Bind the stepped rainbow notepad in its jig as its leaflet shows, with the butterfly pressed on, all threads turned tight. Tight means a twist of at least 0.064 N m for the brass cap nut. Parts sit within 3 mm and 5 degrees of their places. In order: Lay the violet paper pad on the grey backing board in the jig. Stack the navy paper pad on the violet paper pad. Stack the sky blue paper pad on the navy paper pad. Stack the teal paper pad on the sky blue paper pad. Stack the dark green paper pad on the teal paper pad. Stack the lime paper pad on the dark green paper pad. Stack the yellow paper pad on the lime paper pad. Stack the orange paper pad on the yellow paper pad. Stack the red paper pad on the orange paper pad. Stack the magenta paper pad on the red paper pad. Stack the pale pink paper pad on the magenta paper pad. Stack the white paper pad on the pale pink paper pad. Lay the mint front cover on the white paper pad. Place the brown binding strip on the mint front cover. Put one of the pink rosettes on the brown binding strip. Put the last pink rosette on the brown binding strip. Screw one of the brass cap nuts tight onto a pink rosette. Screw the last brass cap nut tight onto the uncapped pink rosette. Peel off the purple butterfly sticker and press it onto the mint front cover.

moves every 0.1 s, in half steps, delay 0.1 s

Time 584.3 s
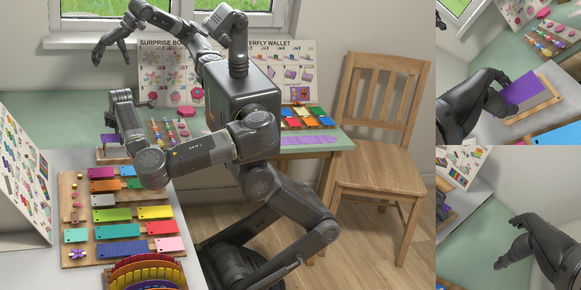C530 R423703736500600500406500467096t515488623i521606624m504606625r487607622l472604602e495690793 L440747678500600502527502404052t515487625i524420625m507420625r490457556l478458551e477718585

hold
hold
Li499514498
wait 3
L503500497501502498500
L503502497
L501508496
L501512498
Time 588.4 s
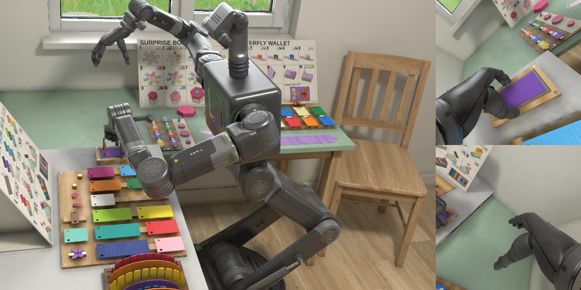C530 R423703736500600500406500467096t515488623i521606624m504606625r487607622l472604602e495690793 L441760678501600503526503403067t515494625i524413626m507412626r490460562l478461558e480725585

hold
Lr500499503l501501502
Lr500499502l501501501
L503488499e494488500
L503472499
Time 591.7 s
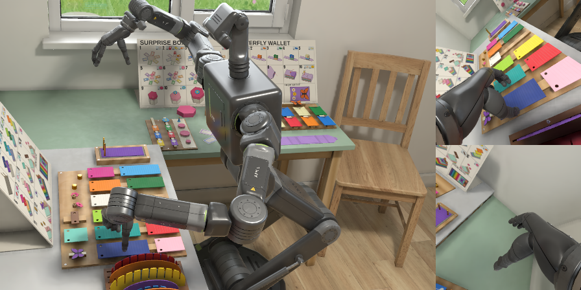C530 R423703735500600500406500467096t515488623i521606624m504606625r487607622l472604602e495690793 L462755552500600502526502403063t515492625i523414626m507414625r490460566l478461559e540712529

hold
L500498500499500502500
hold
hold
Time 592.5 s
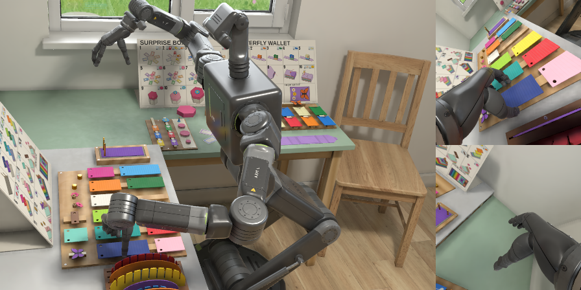C530 R423703735500600500406500467096t515488623i521606624m504606625r487607622l472604602e495690793 L461759551500600502526502404063t515492625i523414626m507414625r490460566l478461559e541714529

L503516499
L500512500
hold
L502502501
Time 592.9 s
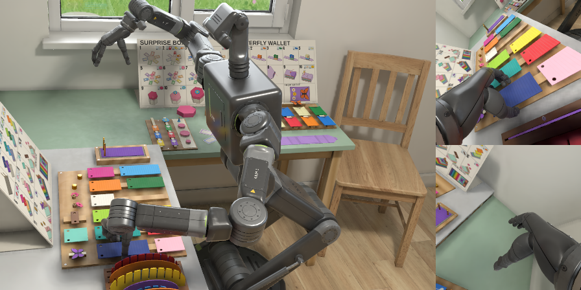C530 R423703735500600500406500467096t515488623i521606624m504606625r487607622l472604602e495690793 L461762551500600502527502404063t515492625i523414626m507414625r490460566l478461559e541715530

hold
Lt500496500i500505500m500505500
Lt500491500i500510500
Li500505500m500505500
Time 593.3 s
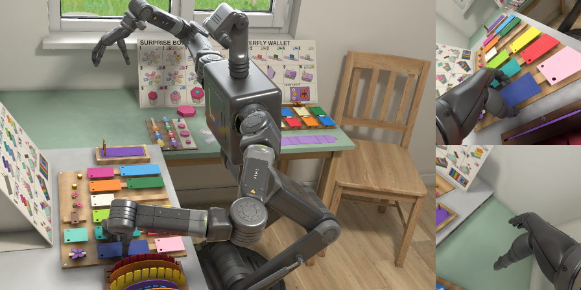C530 R423703735500600500406500467096t515488623i521606624m504606625r487607622l472604602e495690793 L462762552500600502527502404056t515489625i523418626m507417625r490460566l478461559e541715530

Lt500502500i500499500m500505500
Lt501490499i500505499m499506499r500500498l501500499
Lt502476496i499513498m499511497r500500497l501500497
Lt503464491i499518497m499515496
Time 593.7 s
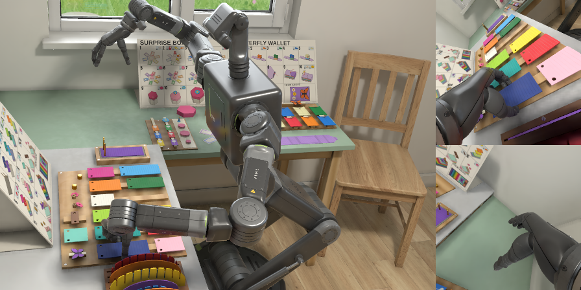C530 R423703735500600500406500467096t515488623i521606624m504606625r487607622l472604602e495690793 L462762551500600502527502404053t515488625i524420625m506420625r490460565l479461558e541715530

Lr500500497
Lt502464491i499519497m500517496r500500497l501499498
Ll501499498
Li498519497r500500497l501499498
Lt502466492i498518497r500500497l500500498
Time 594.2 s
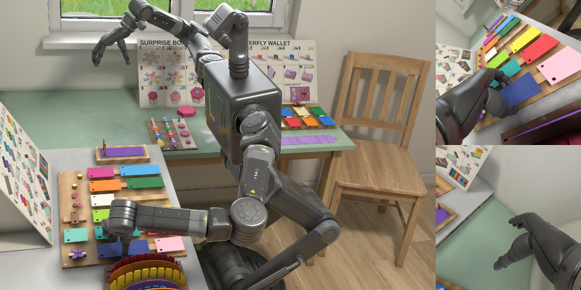C530 R423703735500600500406500467096t515488623i521606624m504606625r487607622l472604602e495690793 L462762551500600502527502404052t515487625i524420625m507420625r490460561l479460555e541715530

Lt502469492i498516497m499516496l500500498
L500496500t502471494i499515498m499514497r500499497l500500498
L500480500t502472494l500499498
L499464508i499514498
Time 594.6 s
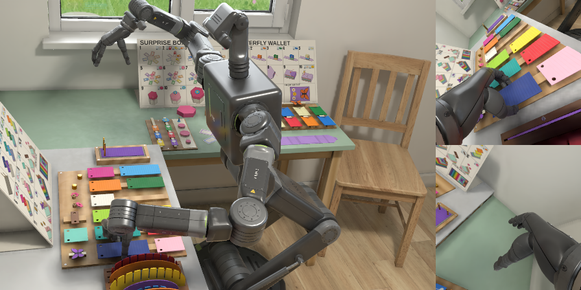C530 R423703735500600500406500467096t515488623i521606624m504606625r487607622l472604602e495690793 L461761552500600502527502404052t515487624i524420625m506420625r490459558l479460552e541714530

L494462540t502473495r499499499
L488470576l500499499
L485480598e475502504
L484484607t502472494r500498499e468504508
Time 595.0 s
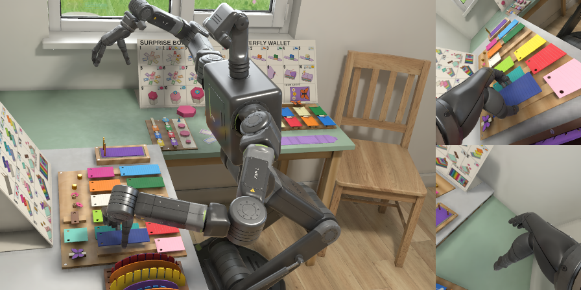C530 R423703735500600500406500467096t515488623i521606624m504606625r487607622l472604602e495690793 L460755562500600501527501404052t515487625i524420625m506420625r490459557l478458551e538714530

L484486607e460508511
L483486610t502469493i498516497m500515496
L483488609t502467492i498517497m500516496
L483486609
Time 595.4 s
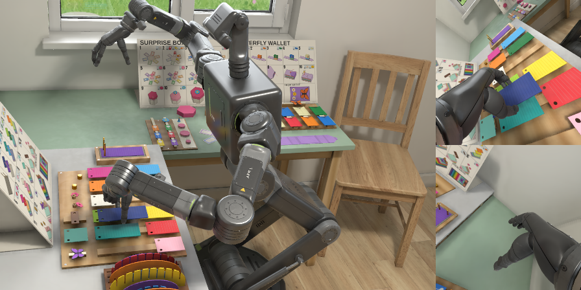C530 R423703735500600500406500467096t515488623i521606624m504606625r487607622l472604602e495690793 L456752585500600501527501404052t515487624i523420625m506420625r490457556l478458551e528716533

L484486607
L484486607
L484488607e431504535
L486488607t503468493
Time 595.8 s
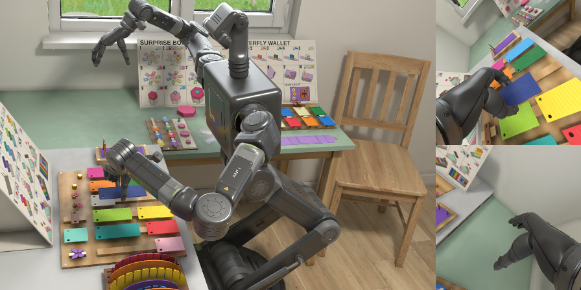C530 R423703736500600500406500467096t515488623i521606624m504606625r487607622l472604602e495690793 L452750611500600501527501404052t515487624i523420625m506420625r490457556l478458551e514719540

L486486607t502469493i499516498m500515496
L484484607
L484486607t502471494i499515498
L484486607t502472494m499514497
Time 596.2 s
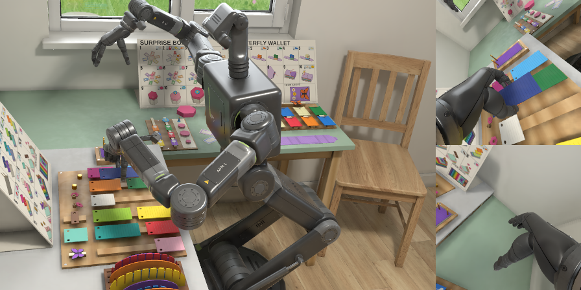C530 R423703736500600500406500467096t515488623i521606624m504606625r487607622l472604602e495690793 L448747634500600501527501404052t515487624i524420625m507420625r490457556l478458551e499719551

L486486605
L486486607t502473495i499514498
L486488607
L485492605e446486583
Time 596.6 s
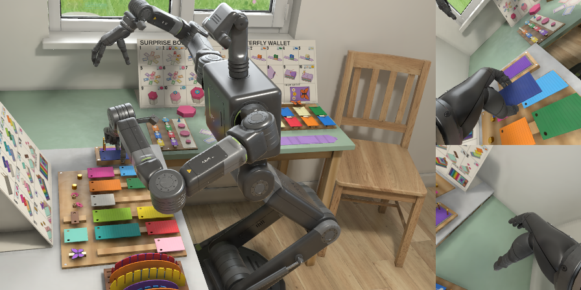C530 R423703736500600500406500467096t515488623i521606624m504606625r487607622l472604602e495690793 L445745654500600501527501404052t515487624i524420625m506420625r490457556l478458551e485719567

L485494603
L486498595t502471494i498515498
L491508567
L496512537t503469493i498516497m500515496
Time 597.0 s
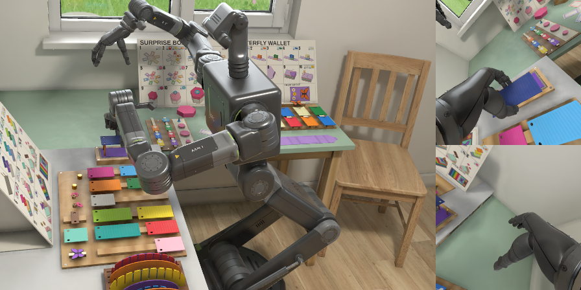C530 R423703736500600500406500467096t515488623i521606624m504606625r487607622l472604602e495690793 L441745675500600501527501404052t515487624i523420625m506420625r490457556l478458551e477717583

L500510513t503468492i499517497m500516496
L501504503t503467492
hold
L503500499t503468493
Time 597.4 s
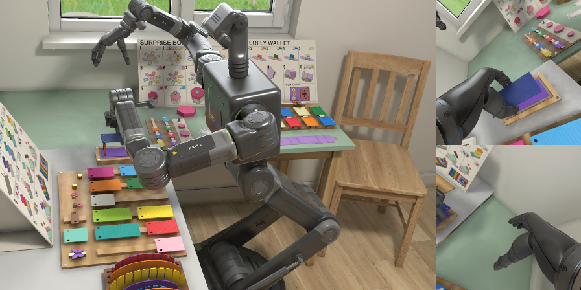C530 R423703735500600500406500467096t515488623i521606624m504606625r487607622l472604602e495690793 L441747678500600501527501404052t515487624i524420625m507420625r490457556l478458551e477718585

hold
Lt502470494i498516498m499515497
hold
Lt502472494i499514498m499514497
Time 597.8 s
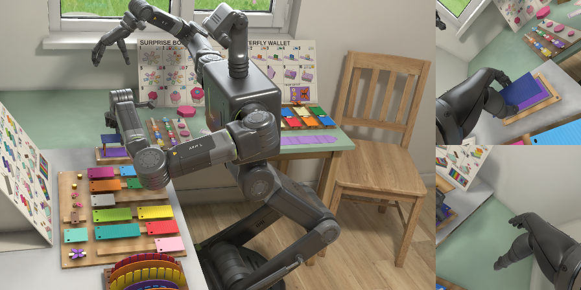C530 R423703736500600500406500467096t515488623i521606624m504606625r487607622l472604602e495690793 L441747678500600501527502404052t515487624i523420625m506420625r490457556l478458551e477718585

Lt502473495m500513497
L501500498
L501502498
L501508498
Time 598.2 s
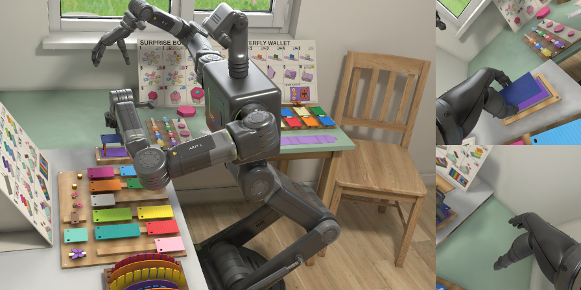C530 R423703736500600500406500467096t515488623i521606624m504606625r487607622l472604602e495690793 L441748678500600502527502404052t515487624i524420625m507420625r490457556l478458551e477718585

L503512499
L503508499t502471494m499514496
hold
Lt502470494i498515498
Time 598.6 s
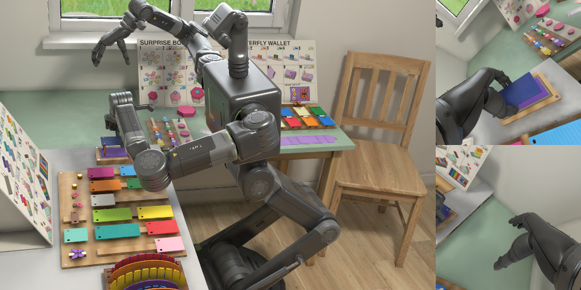C530 R423703736500600500406500467096t515488623i521606624m504606625r487607622l472604602e495690793 L441750678500600501527501404052t515487624i524420625m507420625r490457556l478458551e478719585

Lt503469493m500515496
Li498516497
L503502499t503468493
L502508501t502468493m499515496
L502512501t502469493i499516498
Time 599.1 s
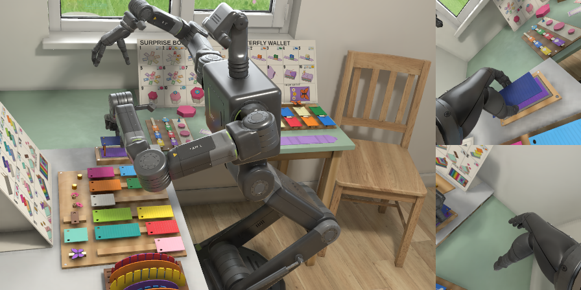C530 R423703736500600500406500467096t515488623i521606624m504606625r487607622l472604602e495690793 L441750678500600501527501404052t516487624i523420625m507420625r490457556l478458551e478720585

L501506498
L500502494
hold
hold
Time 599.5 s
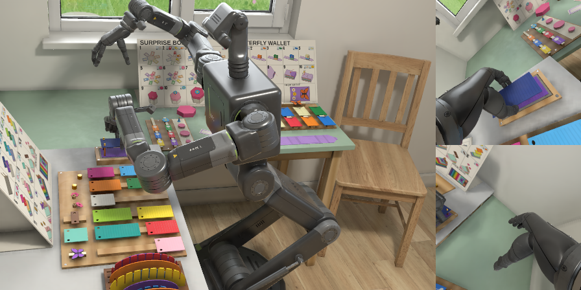C530 R423703736500600500406500467096t515488623i521606624m504606625r487607622l472604602e495690793 L441752678500600502527502404052t515487624i523420626m506420625r490457556l478458551e478720584

Lt502470494i499515498m500514497
hold
L503500499
L503514499t502471494
L502528501
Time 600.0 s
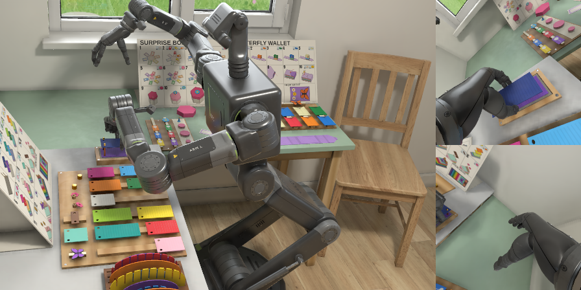C530 R423703736500600500406500467096t515488623i521606624m504606625r487607622l472604602e495690793 L441752678500600502527502404052t515487624i524420626m507420625r490457556l478458551e478721584

L502534501
L503530499t501479497i499511499m499510498
L503518499t500493500i500504500m500504500
Lt500501500i500499500m500499500
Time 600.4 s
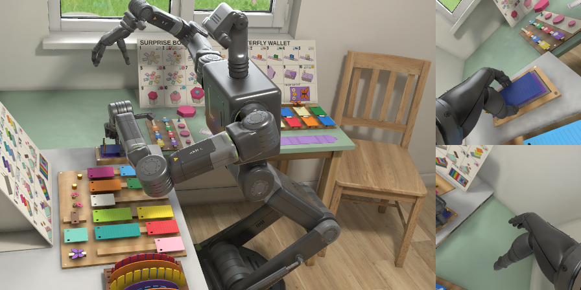C530 R423703736500600500406500467096t515488623i521606624m504606625r487607622l472604602e495690793 L441759678500600501527501404053t515488624i524420626m507420625r490457556l478458551e480724585

Lt500501500m500499500
L503498499t500501500i500498500m500498500
Lt500501500i500498500m500498500
Lt500505500i500494500m500494500r500501501l500501501
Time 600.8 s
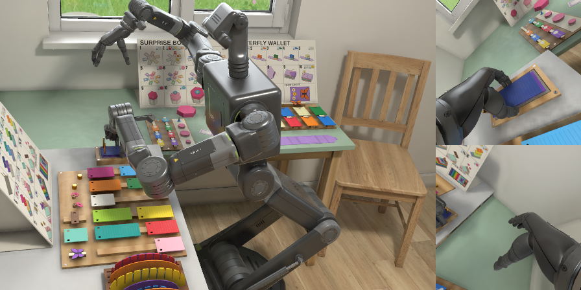C530 R423703736500600500406500467096t515488623i521606624m504606625r487607622l472604602e495690793 L441760678500600501527502404058t515490625i524418626m507418626r490457556l478458551e480725585

Lt500506500i500494500m500493500r500501502
Lt500504500i500496500m500496500r500502506l501502505
Lt500501500r500501504l500501504
Lt500499500m499501500l501502504
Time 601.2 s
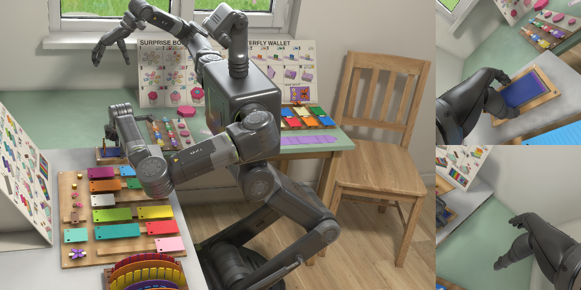C530 R423703736500600500406500467096t515488623i521606624m504606625r487607622l472604602e495690793 L441760678500600501527502404068t515495625i524412626m507412626r490459561l478460555e480725585

Lr500502503l500501505
Lr500502503
Lr500501503
Lr500500502
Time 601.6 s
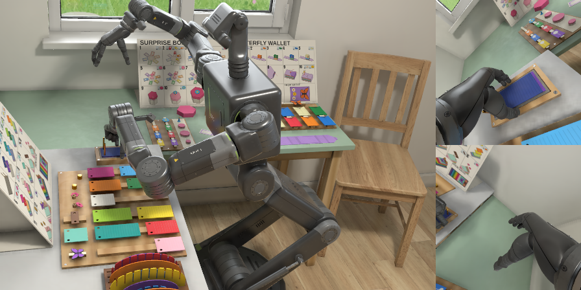C530 R423703736500600500406500467096t515488623i521606624m504606625r487607622l472604602e495690793 L441760678500600501527502404067t515494625i524412626m506412626r490461564l478461559e480724585

hold
L503490499r500499501
L503474499r500499501
L503452499
L506430496
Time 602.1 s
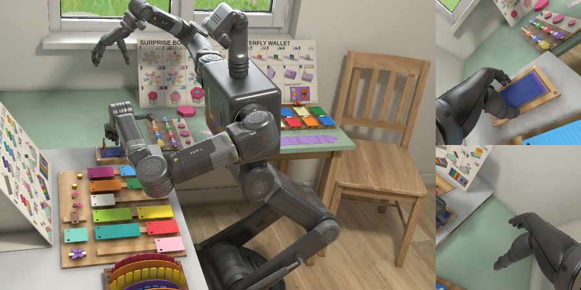C530 R423703736500600500406500467096t515488623i521606624m504606625r487607622l472604602e495690793 L441755678500600502527502404067t515494625i524412626m506413626r490460566l478461560e479722584

L519432477i500499500e495462479
L541456449t500491500i499503500m500505499r500500499l501500499
L559488429t500499500i500501500m500502500r500500501l501500500
L565512423t500494500i500503500m500504500r499500500
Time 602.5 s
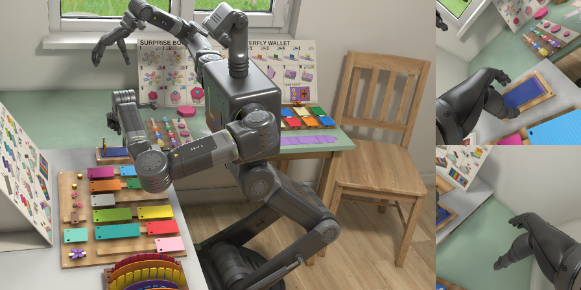C530 R423703736500600500406500467096t515488623i521606624m504606625r487607622l472604602e495690793 L448746669499600502527502404060t515490625i524414626m506416625r490460565l479461559e481718575

L559526427t500502500i500501500m500499500r500500501
L555536434
L544536447
L532528464
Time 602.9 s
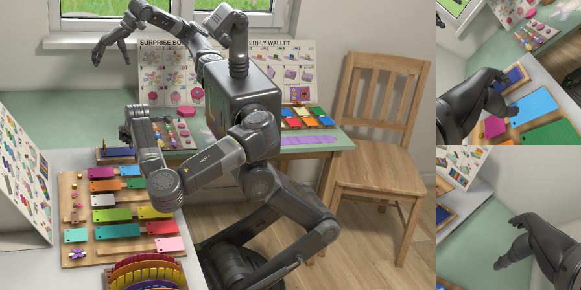C530 R423703735500600500406500467096t515488623i521606624m504606625r487607622l472604602e495690793 L459752655499600502527502404061t515491625i524415626m506415625r490460566l479461560e492724561

L518516479
hold
hold
hold
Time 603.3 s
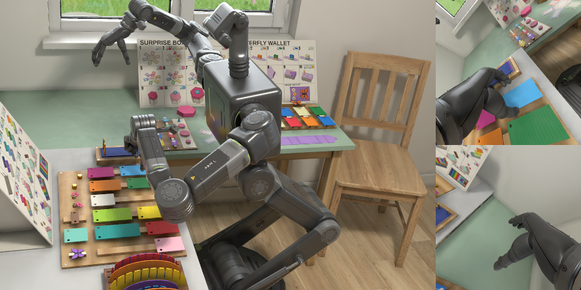C530 R423703736500600500406500467096t515488623i521606624m504606625r487607622l472604602e495690793 L461755653499600502527502404062t515491625i524415626m506415625r490460566l479461560e495725558

L503514497498500499500
L504528495
L503530497
L501522498
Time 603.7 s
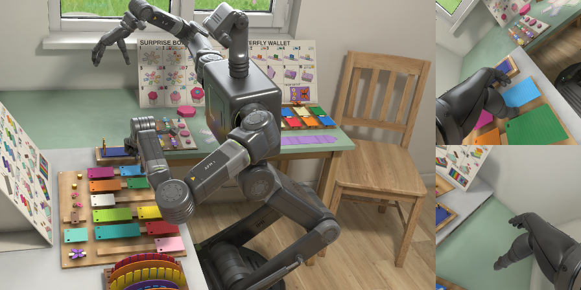C530 R423703736500600500406500467096t515488623i521606624m504606625r487607622l472604602e495690793 L462759652500600501527501404062t515491625i524415626m506415625r490460566l479461560e496727558

L503516499
L503512499
L503506499
hold
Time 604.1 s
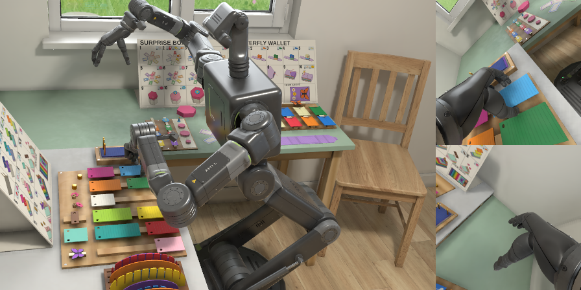C530 R423703736500600500406500467096t515488623i521606624m504606625r487607622l472604602e495690793 L462762652500600501527501404062t515491625i524415626m506415625r490460566l479461560e497728558

L501498498
Lt500498500i500501500m500503500
Lt500496500i500507500m500505500
Li500509500
Lt500496500i500504500m500505500
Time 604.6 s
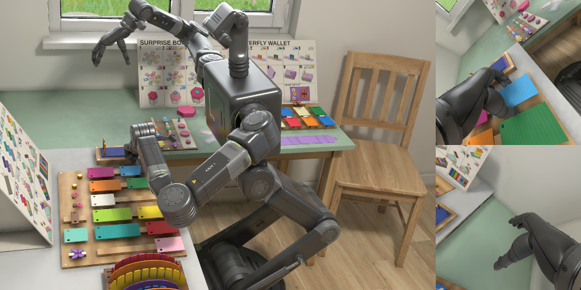C530 R423703736500600500406500467096t515488623i521606624m504606625r487607622l472604602e495690793 L462762652500600501527501404056t515490625i524419626m506418625r490460566l479461560e497728558

Lt500501500i500498500m500505500
Lt500495499i500504499m500502499
Lt501481497i499511498m500508498r500500497l500499498
Lt502467493i499517497m500513496l500500497
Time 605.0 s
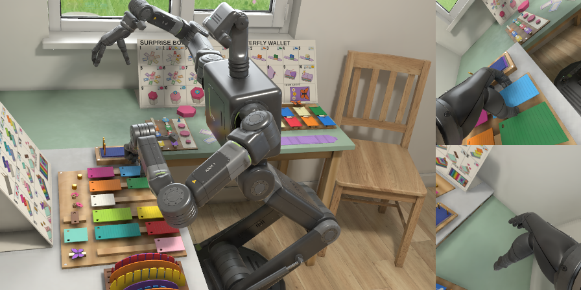C530 R423703736500600500406500467096t515488623i521606624m504606625r487607622l472604602e495690793 L462762652500600501527501404053t515489624i524421625m506420625r490460565l479461559e497728558

Lt503465492i498517497m500515496r500500497l501500497
Lt503464492i498520497m500518496r500500497l501500497
Lr500500497
Lr500500497l500500498
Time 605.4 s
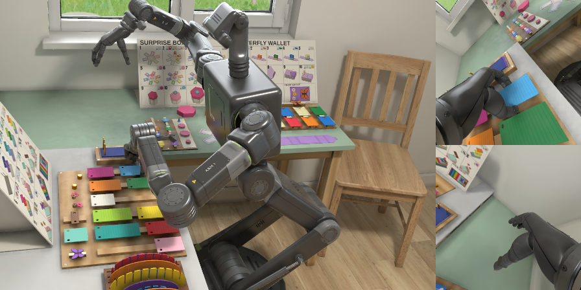C530 R423703736500600500406500467096t515488623i521606624m504606625r487607622l472604602e495690793 L462762652500600501527501404052t515488624i523422626m507421625r490460561l479461555e497728558

Lt503465492i499518497m499516496r500500497l500500498
Lt503468493i499516497m499514496l500500498
L502488501t503472495i499514498m499512497r500499497l500499498
L500470500t503474496i499513498l500499498
L489450513t502475496m500511497
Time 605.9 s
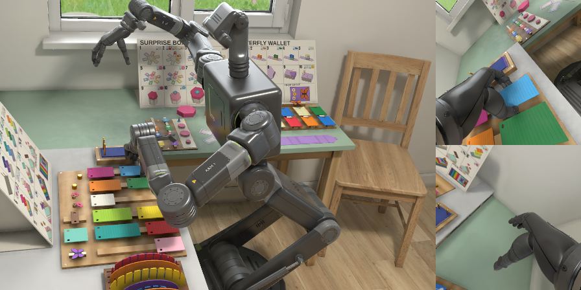C530 R423703736500600500406500467096t515488623i521606624m504606625r487607622l472604602e495690793 L462761653500600501527501404052t515489624i524422626m506421625r491460558l479460553e496727558

L472438537t502476496r499499499l500499499
L454436558
L443442571t502472495i498514497m499512497r499499499l500499499e431456576
L439458576t502469494i498516497m499514497r500498499
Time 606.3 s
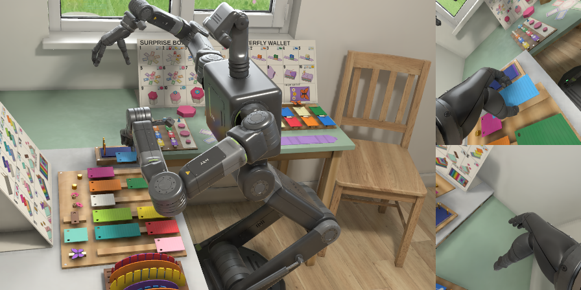C530 R423703736500600500406500467096t515488623i521606624m504606625r487607622l472604602e495690793 L453747663500600500527500404052t515489624i524422626m506421625r490459557l478459551e485720570

L437476578500500500500t502468493m499514496
L448494564t502466493i499517497m500515496
L466508543
L485514520
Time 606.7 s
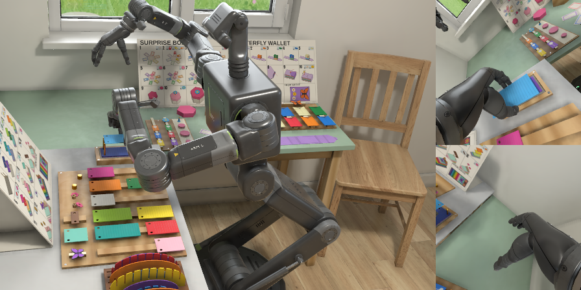C530 R423703736500600500406500467096t515488623i521606624m504606625r487607622l472604602e495690793 L442745676501600500527500404052t515489624i524422625m506421625r490457556l478458551e477716584

L496510505t503468493
L500504500
Lt502470494i498515497m500514496
hold
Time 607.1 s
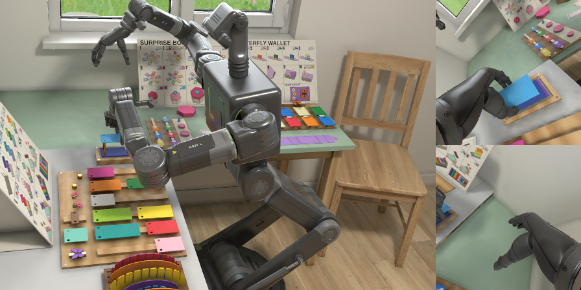C530 R423703735500600500406500467096t515488623i521606624m504606625r487607622l472604602e495690793 L441747678500600500527500404052t515489624i524422625m506421625r490457556l478458551e477717585

Lt502471495m499513497
hold
Li499515498
L503500499
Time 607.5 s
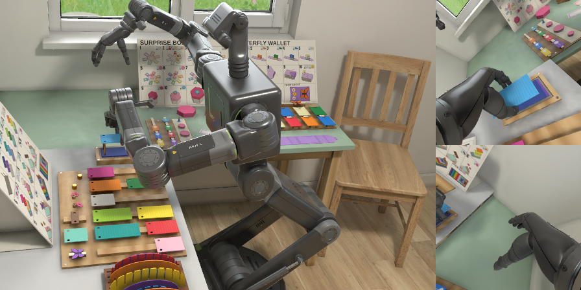C530 R423703736500600500406500467096t515488623i521606624m504606625r487607622l472604602e495690793 L441747678500600500527500404052t515489624i524422625m506421625r490457556l478458551e477717585

L503504499t502469494
L503508499
L503512499
hold
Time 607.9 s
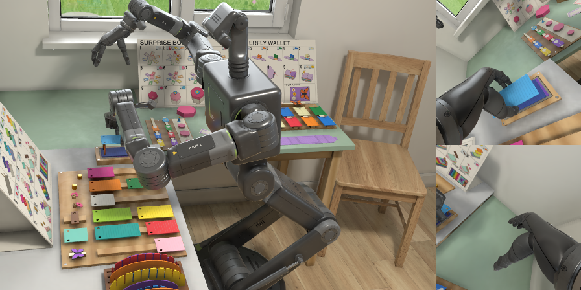C530 R423703736500600500406500467096t515488623i521606624m504606625r487607622l472604602e495690793 L441750678500600500527500404052t515489624i524421626m506421625r490457556l478458551e477718585

hold
hold
L502506501499498502500
L501512503
L501510498
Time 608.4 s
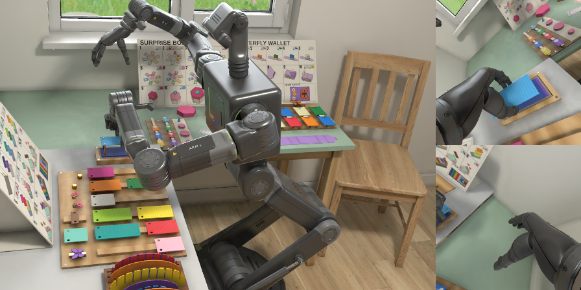C530 R423703736500600500406500467096t515488623i521606624m504606625r487607622l472604602e495690793 L441751678500600500528500404052t515489624i524421626m506421625r490457556l478458551e477719586

L500504494
Lt502470494
hold
hold
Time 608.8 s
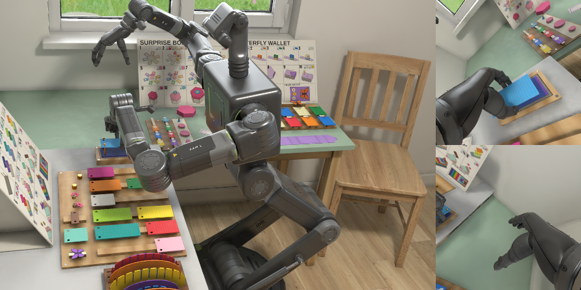C530 R423703736500600500406500467096t515488623i521606624m504606625r487607622l472604602e495690793 L441752678500600500527500404052t515488624i524421626m506421625r490457556l478458551e478720585

L501514498
L501530498t502472495
L503536499
L503532499t502479497i499511498m500510498
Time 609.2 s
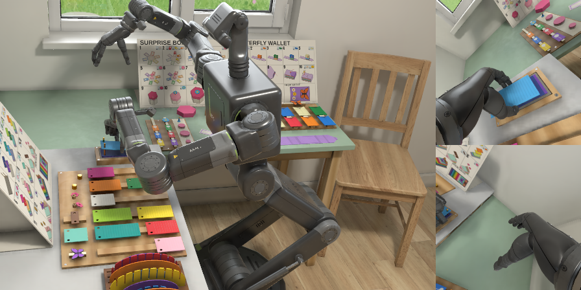C530 R423703736500600500406500467096t515488623i521606624m504606625r487607622l472604602e495690793 L441757678500600500527500404052t515488624i524421626m506421625r490457556l478458551e479722585

L503518499t500493500i500504500m500503500
L503506499t500501500i500499500m500499500
Lt500501500i500498500m500499500
Lt500501500i500498500m500498500
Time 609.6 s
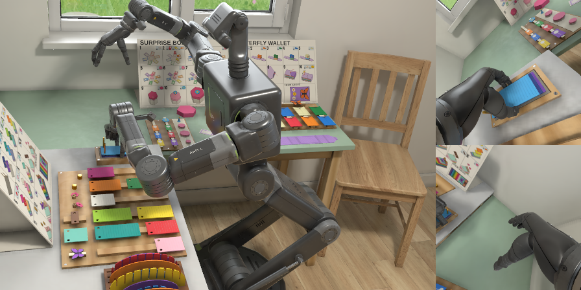C530 R423703736500600500406500467096t515488623i521606624m504606625r487607622l472604602e495690793 L441760678500600500528500404056t515491624i524420626m506419626r490457556l478458551e479724585

Lt500502500i500498500m500498500
Lt500505500i500495500m500495500r500501501l500501501
Li500494500m500493500r500501502
Lt500502500m500495500r500502506l500501504
